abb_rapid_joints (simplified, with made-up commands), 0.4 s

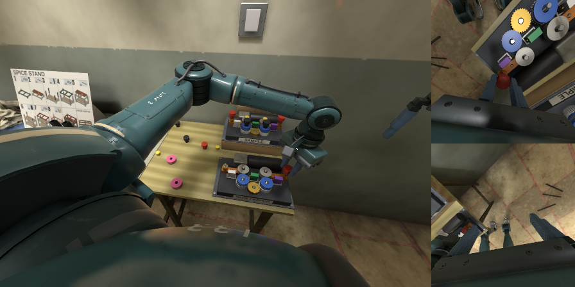R joints 105 31 -88 71 -81 104 -138, 546 -194 263, 0 0 -100, 0 -100 0, 110. L joints 94 16 -99 88 94 -83 -139, 463 17 96, 0 0 -100, 51 86 0, 28. Torso joints 348. Base. Camera 96 48 480, 59 42 -69, 58 -81 0
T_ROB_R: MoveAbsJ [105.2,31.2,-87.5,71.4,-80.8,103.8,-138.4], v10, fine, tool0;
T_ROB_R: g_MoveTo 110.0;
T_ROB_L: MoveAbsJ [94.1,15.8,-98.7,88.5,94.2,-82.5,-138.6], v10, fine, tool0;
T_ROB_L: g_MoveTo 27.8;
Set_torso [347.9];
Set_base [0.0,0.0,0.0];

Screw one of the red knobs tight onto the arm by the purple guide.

T_ROB_R: MoveAbsJ [105.3,31.1,-87.5,71.4,-80.8,103.8,-138.4], v10, fine, tool0;
T_ROB_L: MoveAbsJ [93.9,16.0,-98.7,88.8,93.9,-82.5,-161.7], v10, fine, tool0;
T_ROB_L: g_MoveTo 21.9;
